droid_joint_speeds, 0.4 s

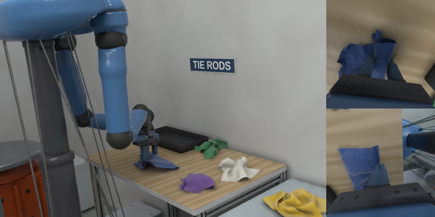R joints -41 -12 112 0 -100 -49, 291 -32 942, 0 0 -100, -100 1 0, 2. L joints -18 0 88 0 -88 -72, 415 103 876, 0 0 -100, 100 -1 0, 38. Torso joints 845. Base. Camera -632 -1452 1544, 58 78 -22, 79 -61 -9

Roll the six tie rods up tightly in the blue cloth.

[-0.01, 0.00, 0.00, 0.00, 0.01, 0.01, 0.96, 0.00, 0.00, 0.00, 0.00, 0.00, 0.00, 0.65, 0.000, 0.000, 0.000, 0.000]
